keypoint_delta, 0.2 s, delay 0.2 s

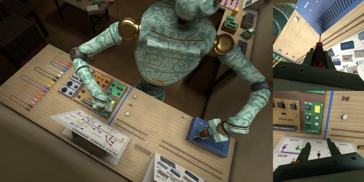R -114 903 288, 0 100 0, 99 0 -15, 54. L 461 805 144, -30 95 -4, 15 0 -99, 33. Base. Camera 1034, 9 89 44, 100 -10 0

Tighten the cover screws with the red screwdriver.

R500500500 L505469511498500511502500491 B500500500
